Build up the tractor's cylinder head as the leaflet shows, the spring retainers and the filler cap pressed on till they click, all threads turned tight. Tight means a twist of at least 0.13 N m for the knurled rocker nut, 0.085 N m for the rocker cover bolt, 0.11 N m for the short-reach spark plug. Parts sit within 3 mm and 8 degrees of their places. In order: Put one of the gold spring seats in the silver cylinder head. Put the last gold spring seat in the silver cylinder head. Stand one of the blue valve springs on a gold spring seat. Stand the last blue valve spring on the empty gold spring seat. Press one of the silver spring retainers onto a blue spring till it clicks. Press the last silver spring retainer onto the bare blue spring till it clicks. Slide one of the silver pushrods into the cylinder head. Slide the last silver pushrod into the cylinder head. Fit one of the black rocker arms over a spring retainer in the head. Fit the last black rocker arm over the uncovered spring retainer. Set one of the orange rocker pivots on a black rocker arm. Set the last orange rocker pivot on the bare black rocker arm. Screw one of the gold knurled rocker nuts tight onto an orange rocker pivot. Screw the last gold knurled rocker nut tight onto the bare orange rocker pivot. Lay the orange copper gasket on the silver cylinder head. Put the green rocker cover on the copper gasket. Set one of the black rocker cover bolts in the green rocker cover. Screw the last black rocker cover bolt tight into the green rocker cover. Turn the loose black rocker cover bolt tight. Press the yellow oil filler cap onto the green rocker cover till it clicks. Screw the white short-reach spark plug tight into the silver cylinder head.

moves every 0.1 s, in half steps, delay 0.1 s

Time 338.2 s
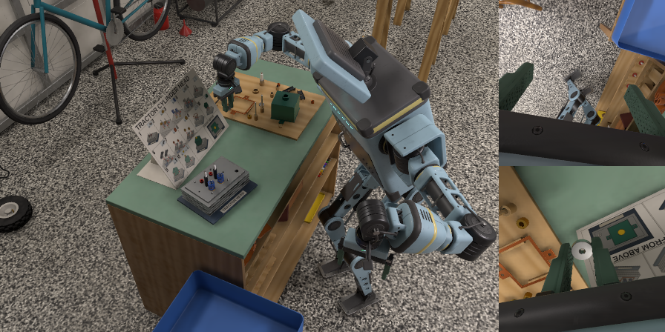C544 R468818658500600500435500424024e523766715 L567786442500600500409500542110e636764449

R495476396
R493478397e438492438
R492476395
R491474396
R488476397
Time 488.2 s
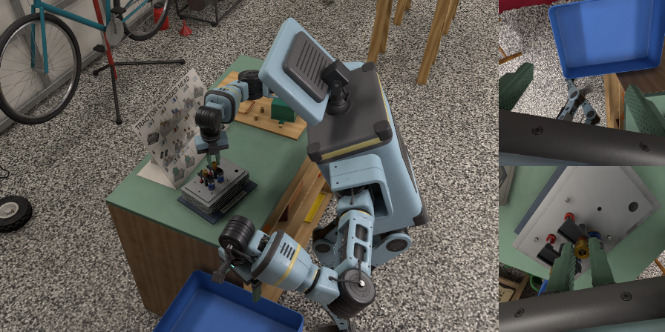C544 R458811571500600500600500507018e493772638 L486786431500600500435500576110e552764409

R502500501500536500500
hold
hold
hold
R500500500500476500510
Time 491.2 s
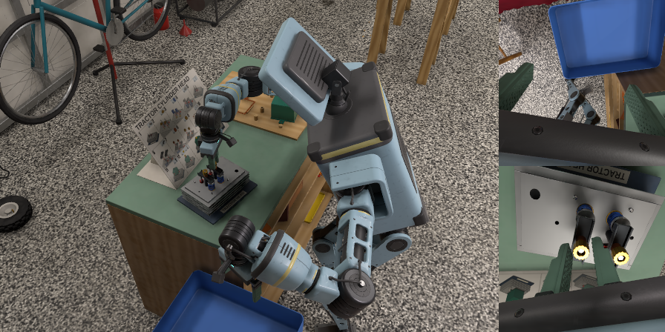C544 R459811570500600500494500400025e493767638 L486786431500600500435500576110e552764409

R499498502499388502500
R499500502500392500500
R499500502500410500500e501494503
R500500500500438500484
R500498500500488500500
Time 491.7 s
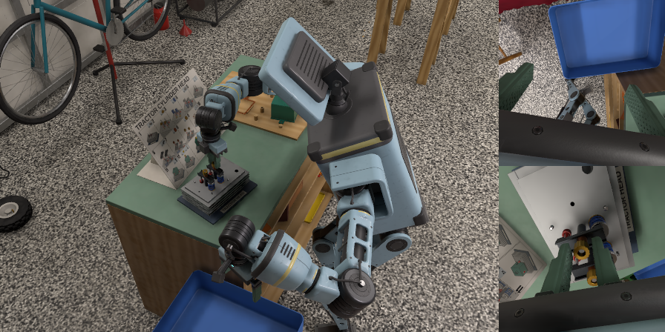C544 R459811570500600500576500435025e493766639 L486786431500600500435500576110e552764409

R501502498500536500500
R501502498500576500500
R501502498500602500500
R501502498500612500500e500500500
R501502498500612500500
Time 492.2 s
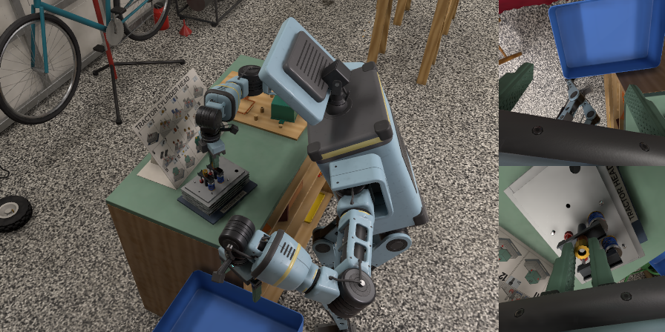C544 R459811570500600500542500409017e493767638 L486786431500600500435500576110e552764409

R501502498500612500500
R499502497500612500500
R499502497500614500500e500500500
R499502497500612500500
R499502497500614500500
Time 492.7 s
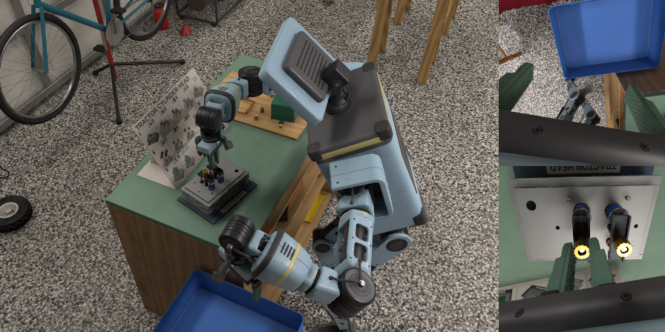C544 R459811570500600500435500424017e493767638 L486786431500600500435500576110e552764409

R498502499500614500500
R498502499500612500500e500500500
R498502499500612500500
R498502499500614500500
R498502499500612500500
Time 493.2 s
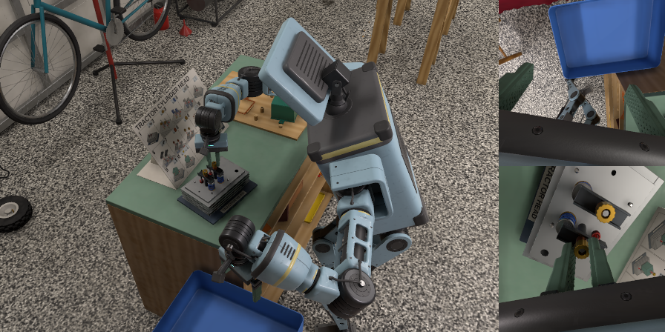C544 R458811570500600500402500518017e493768638 L486786431500600500435500576110e552764409

R498502499500612500500e500502500
R497502501500612500500
R499502502500614500500
R499502502500614500500
R499502502500614500500e501502503
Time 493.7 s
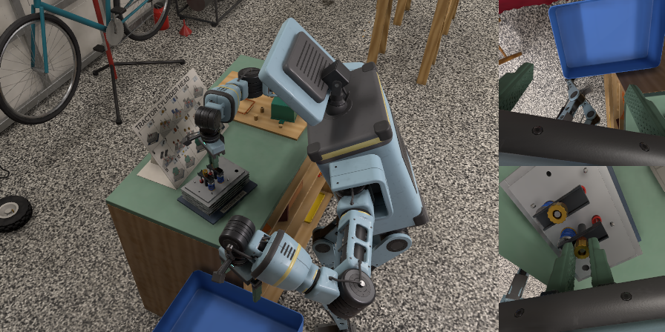C544 R458811570500600500466500594017e493770638 L486786431500600500435500576110e552764409

R500502500500612500500
R500502500500612500500
R502502501500612500500
R502502501500612500500e501502503
R502502501500612500500
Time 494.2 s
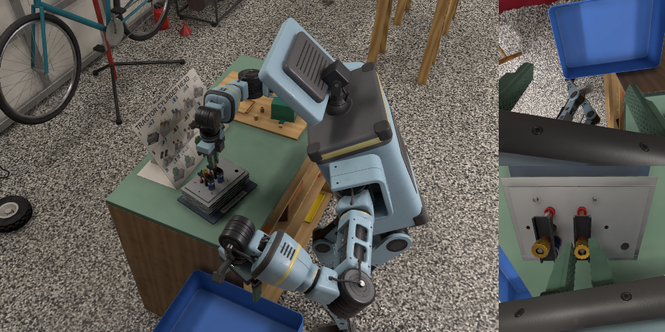C544 R458811570500600500564500577017e493771638 L486786431500600500435500576110e552764409

R502502501500612500500
R502502501500610500500
R502502501500590500500
R503502499500566500500e500500500
R502502501500534500500
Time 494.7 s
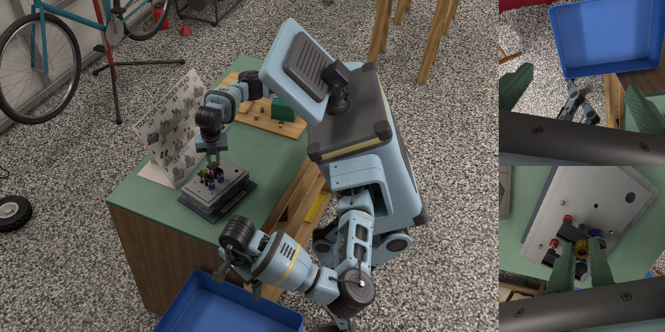C544 R458811571500600500600500495017e493772638 L486786431500600500435500576110e552764409

hold
R502502501501502498500
hold
hold
R500502500500476500510
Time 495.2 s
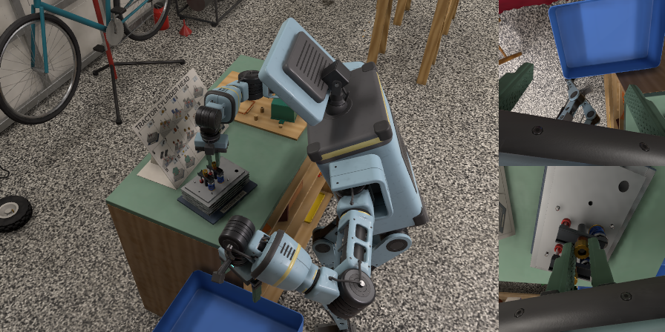C544 R458811571500600500599500485017e493772638 L486786431500600500435500576110e552764409

R500502500500448500507
R500500500500420500500
R500498500500398500500
R498498499500390500500e500490500
R498500499500388500500
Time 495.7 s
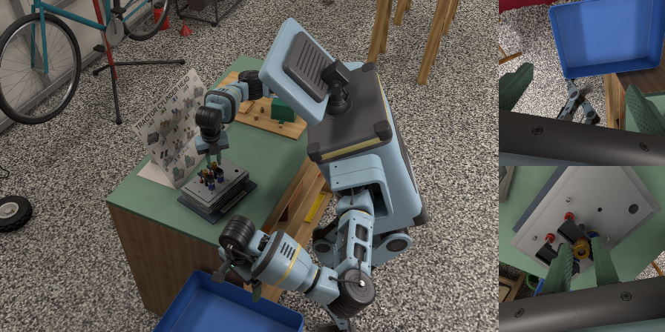C544 R458811570500600500588500548024e493771638 L486786431500600500435500576110e552764409

R498500499500388500500
R500502500500386500500
R500500500500386500500e499490502
R500500500500386500500
R498500499500388500500
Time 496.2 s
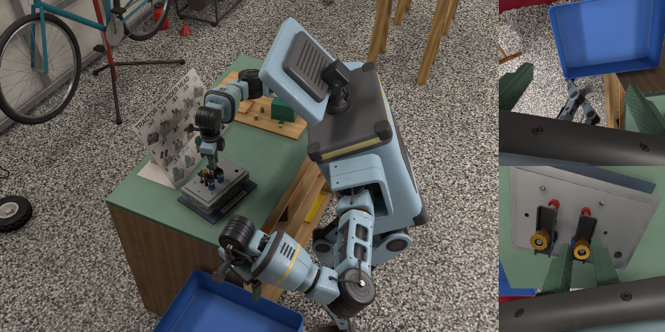C544 R458811570500600500514500599024e493770638 L486786431500600500435500576110e552764409

R499500497500388500500
R501500498500388500500e500492500
R501500498500388500500
R500498500500388500500
R501500498500388500500
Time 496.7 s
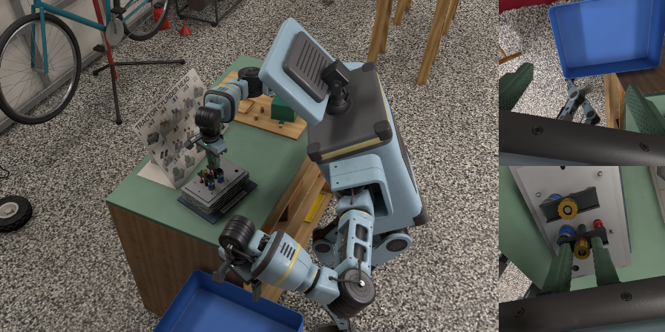C544 R458811570500600500421500562024e493769638 L486786431500600500435500576110e552764409

R501500498500388500500e500494500
R503500499500386500500
R502500501500386500500
R502502501500388500500
R500500500500390500500e501494503
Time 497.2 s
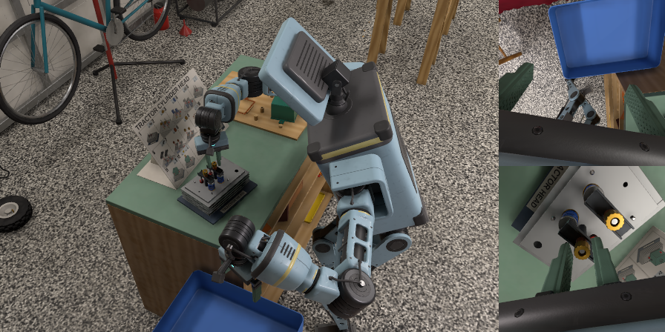C544 R459811570500600500411500454024e493768638 L486786431500600500435500576110e552764409

R500500500500388500500
R499500502499388502500
R501500503499388502500
R501500503500388500500e501494503
R500500500500388500500
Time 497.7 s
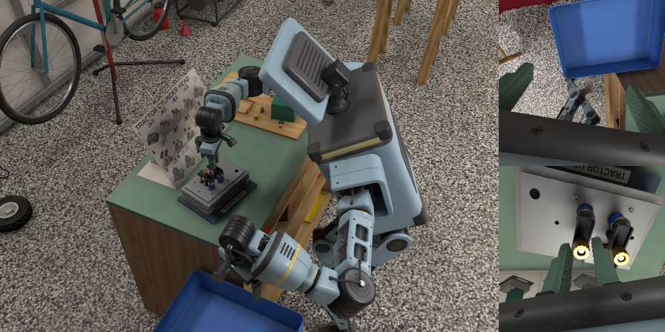C544 R459811570500600500484500401024e493768638 L486786431500600500435500576110e552764409

R500500500500386500500
R501500503500392500500
R499500502500412500500e499494502
R500500500500440500485
R500500500500486500500
